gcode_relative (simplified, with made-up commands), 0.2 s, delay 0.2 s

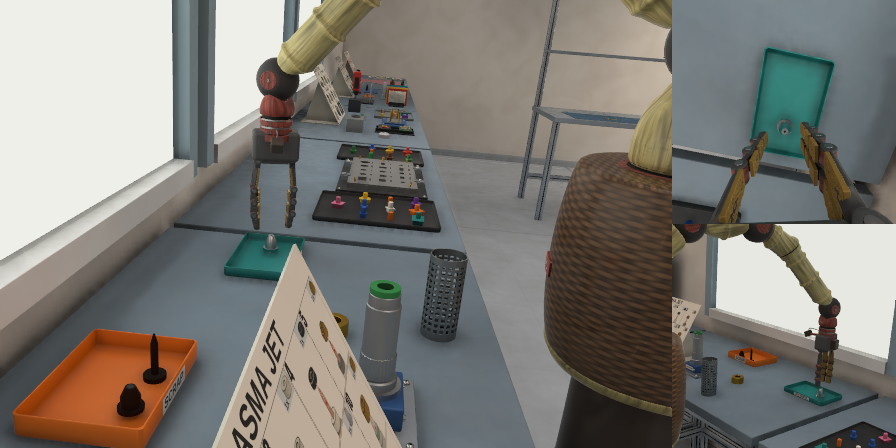R 739 -79 80, -1 0 -100, 91 41 -1, 53. Camera 349 1022 460, 21 -92 -31, -97 -25 8

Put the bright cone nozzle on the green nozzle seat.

G91 G1 X0.0 Y0.1 Z0.0
